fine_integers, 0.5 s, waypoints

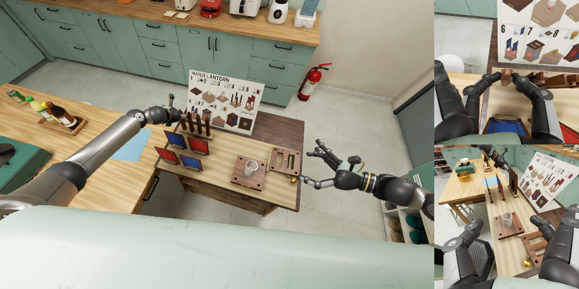R 400 -284 305, 42 83 -37, 90 -44 2, 85, tips 0 -52 145, 23 100 131, 0 50 147, -23 100 131. L 710 260 166, 68 -14 -72, -21 -98 0, 15, tips 0 16 145, 23 -102 129, 0 -16 147, -23 -99 133. Base. Head 6 58. Camera 122 5 852, 52 5 -85, 10 -100 0
40013,-28438,30536,-18696,-11798,-12831,8462,0,-5204,14504,2303,10032,13124,0,5028,14684,-2303,10041,13117,71020,25974,16576,28279,-2945,11382,1471,0,1633,14537,2303,-10227,12947,0,-1608,14715,-2303,-9878,13256,0,0,0,973,10162

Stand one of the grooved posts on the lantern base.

40012,-28444,30533,-18695,-11794,-12830,8515,0,-5295,14519,2303,10260,12893,0,5008,14677,-2303,10273,12894,71018,26011,17413,28283,-2946,11374,33,0,171,13857,2303,-9288,13746,0,639,13594,-2303,-9222,13790,15,-9,-1,973,10162
